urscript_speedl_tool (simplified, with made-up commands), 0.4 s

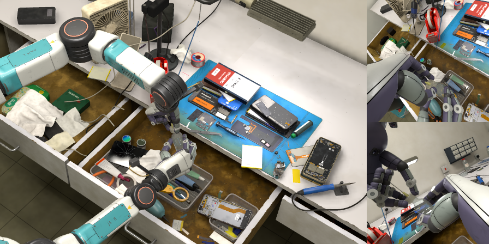R 51 1393 1089, 5 23 97, 94 -35 3, 27, tips 16 24 122, 20 66 123, 5 66 123, -12 65 120, -28 62 108. L 32 1352 1105, 30 93 -20, 51 -34 -79, 14, tips 16 -33 122, 24 -62 123, 6 -62 123, -8 -28 65, -17 -31 57. Camera 1521, 3 77 64, 100 -5 0

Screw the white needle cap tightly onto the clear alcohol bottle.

right: speedl(in_tool([0.000, 0.000, 0.000, 0.00, 0.00, 0.00]), a=5)
right: rq_move(221)
right: set_thumb([0.000, 0.000, 0.000])
right: set_index([0.000, 0.000, 0.000])
right: set_middle([0.000, 0.000, 0.000])
right: set_ring([0.000, 0.000, 0.000])
right: set_little([0.000, 0.000, 0.000])
left: speedl(in_tool([0.006, 0.005, 0.003, 0.00, 0.00, 0.00]), a=5)
left: rq_move(255)
left: set_thumb([0.000, 0.000, 0.000])
left: set_index([0.000, 0.000, 0.000])
left: set_middle([0.000, 0.000, 0.000])
left: set_ring([0.000, 0.000, 0.000])
left: set_little([0.000, 0.000, 0.000])
